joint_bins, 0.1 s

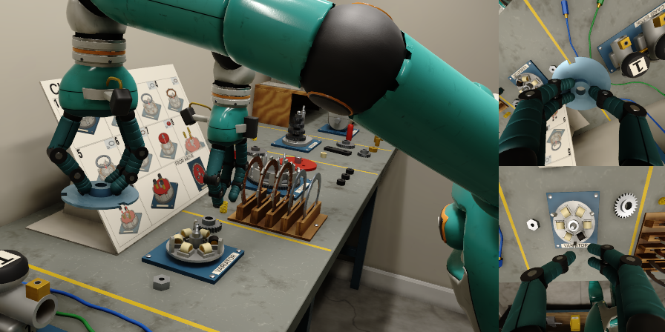R joints 146 14 -95 49 121 -89 157, 525 148 118, 0 0 -100, -5 -100 0, 17, tips 0 -18 146, 12 16 147, -12 16 147. L joints 146 69 -110 59 -62 96 65, 618 350 182, 0 -1 -100, 65 76 -1, 19, tips 0 18 143, 12 -18 145, -12 -17 145. Torso joints 341. Base. Camera 277 854 406, 27 -91 -30, -95 -31 10

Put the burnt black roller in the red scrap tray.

125 128 127 132 125 133 128 36 128 128 128 128 128 128 128 128 128 128 128 128 128 128 128 128 8 128 128 128 128 128 128 128 128 128 128 128 128 128
